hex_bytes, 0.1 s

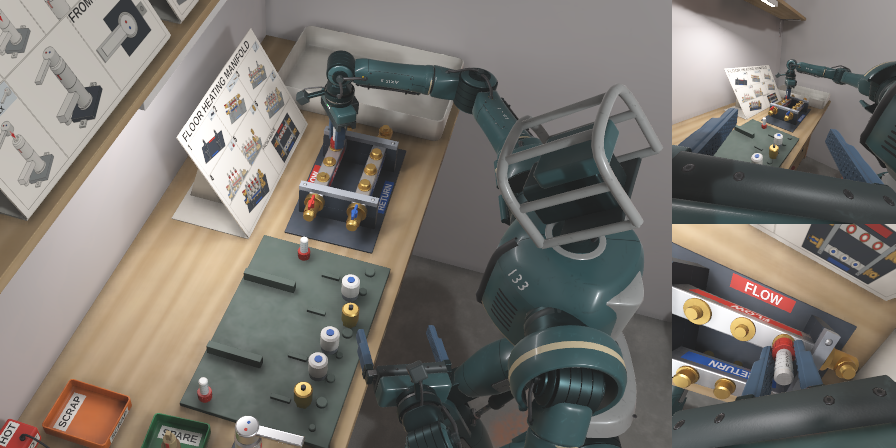R 58 1336 1495, 0 100 0, -35 0 93, 26. L 147 1128 786, -19 7 98, 98 12 18, 110. Base. Camera 2241, 3 74 67, 100 -4 0

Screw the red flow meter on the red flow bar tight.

7FB8008017FD800AA9D06800800800800800800000800800800
